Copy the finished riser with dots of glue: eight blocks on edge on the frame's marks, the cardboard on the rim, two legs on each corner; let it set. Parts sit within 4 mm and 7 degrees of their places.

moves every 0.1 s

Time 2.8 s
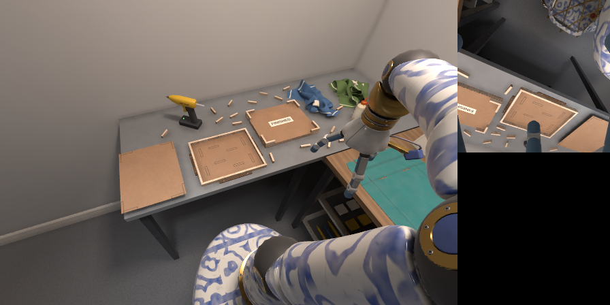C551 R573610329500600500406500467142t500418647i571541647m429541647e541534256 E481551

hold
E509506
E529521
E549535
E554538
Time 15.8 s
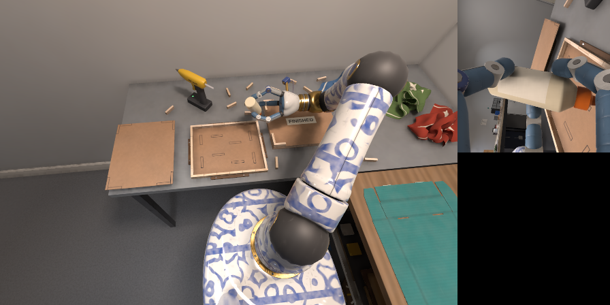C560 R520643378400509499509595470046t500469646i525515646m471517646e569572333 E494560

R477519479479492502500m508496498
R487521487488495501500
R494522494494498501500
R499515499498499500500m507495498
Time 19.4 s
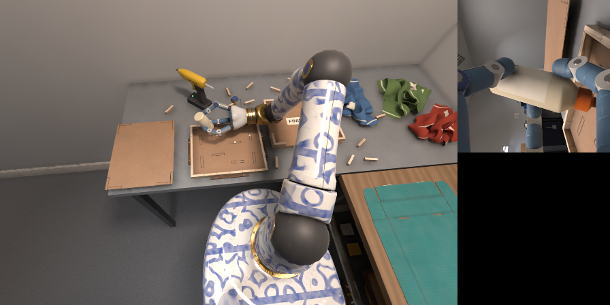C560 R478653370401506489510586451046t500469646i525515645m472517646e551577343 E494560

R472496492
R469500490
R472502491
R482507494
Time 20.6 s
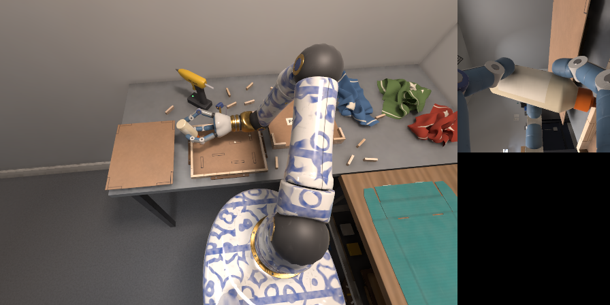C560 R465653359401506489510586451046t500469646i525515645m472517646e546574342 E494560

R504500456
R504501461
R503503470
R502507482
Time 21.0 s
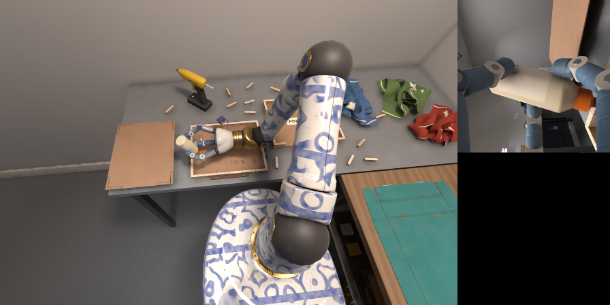C560 R466653343401506489510586451046t500469646i525515645m472517646e548571340 E494560

R501510492
R501507498
hold
R502494501
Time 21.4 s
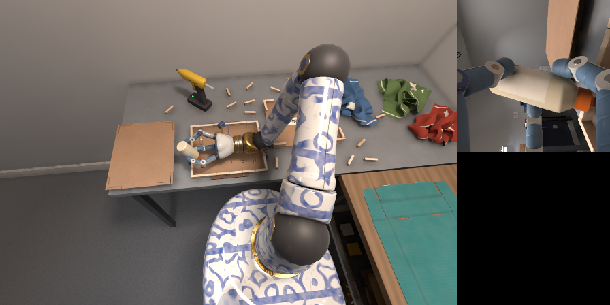C560 R466656341401505489510586451046t500469646i525515645m472517646e549574342 E494560

R507488504
R518490509
R528495514
R531500516m506495498
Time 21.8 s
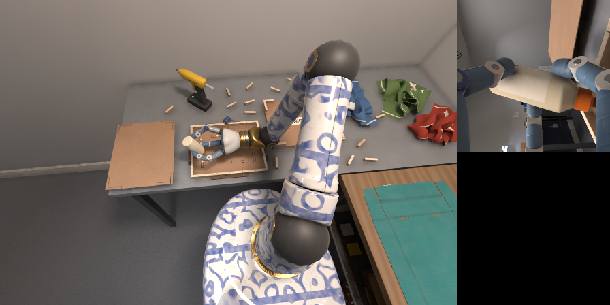C560 R473653344401506489511586451046t500469646i525515645m472517646e552570339 E494560

R527502515
R517507510
R509510505
R503508501
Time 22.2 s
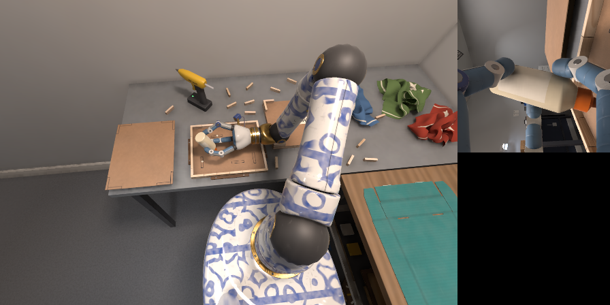C560 R481655349401505489510586451046t500469646i525515645m472517646e555573340 E494560

R501502500
R503494499m507496498
R508488497
R521490491
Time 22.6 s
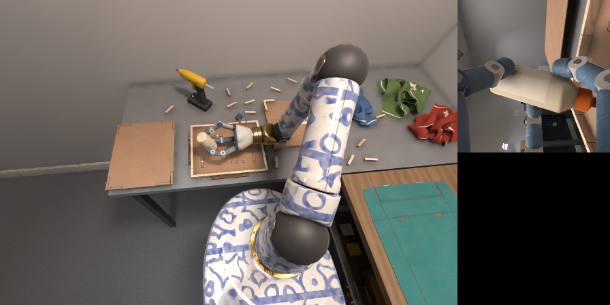C560 R483654348401506489510586451046t500469646i525515645m472517646e556572338 E494560

R533495485
R538500484
R534502486
R522507491
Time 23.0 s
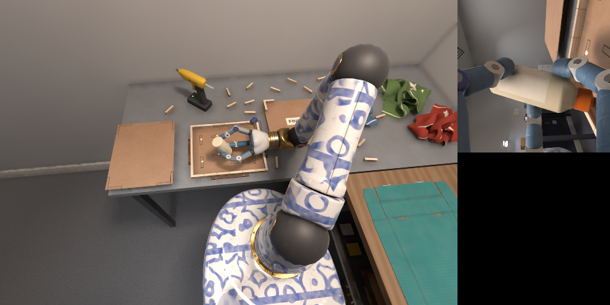C560 R497653343401506489510586451046t500469646i525515645m472517646e563570335 E494560

R511511495
hold
hold
R502494500
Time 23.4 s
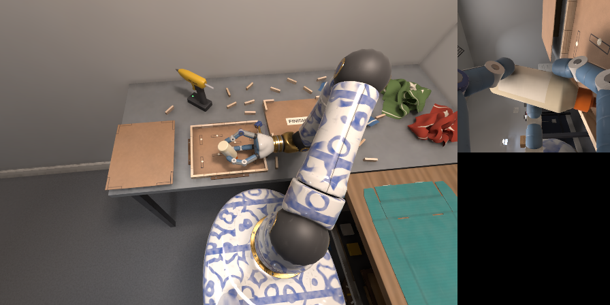C560 R500656341401505489510586451046t500469646i525515645m472517646e565573336 E494560

R507489502
R518490505
R528495508
R532500509
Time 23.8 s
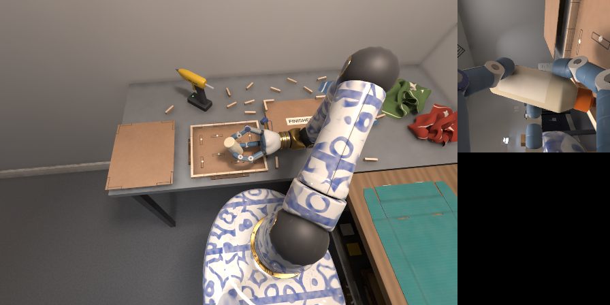C560 R506653344401506489510586451046t500469646i525515645m472517646e567570333 E494560

R528503508
R518507505
R508510502
R502507501
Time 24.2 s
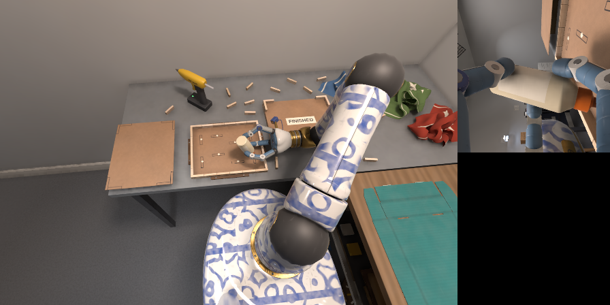C560 R515655346401505489510586451046t500469646i525515645m472517646e571574333 E494560

hold
R500493500
R500487500
R500490500
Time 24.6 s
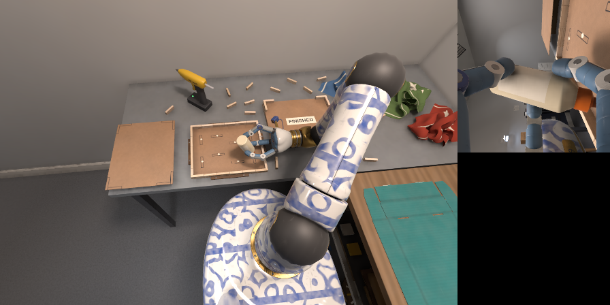C560 R515654346401505489510586451046t500469646i525515645m472517646e570572333 E494560

R500496500m506495498
hold
hold
R502489501501500500500m507495498
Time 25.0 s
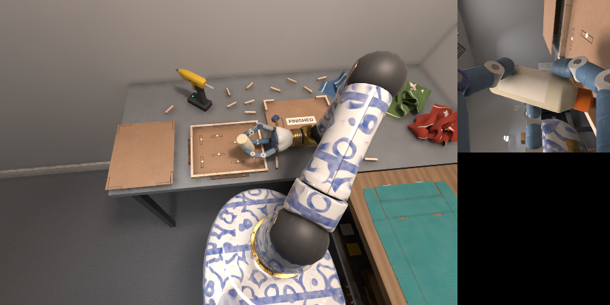C560 R515652346401505489510586451046t500469646i525515645m472517646e570571332 E494560

R505478504503501500500
R512475511510504498500
R520479520517507497500
R532483529525510496500
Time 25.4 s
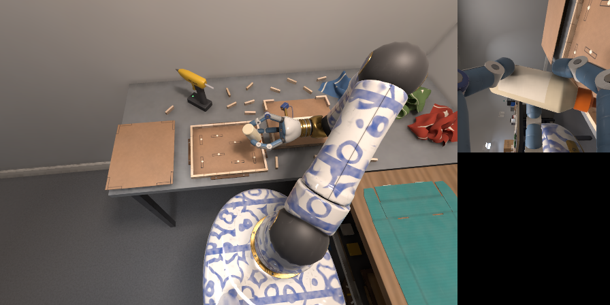C560 R521643353401510497510594466046t500469646i525515645m472517646e570563326 E494560

R541486536532512495500
R548489539536513492500
R553492538537513489500
R557495535537513486500
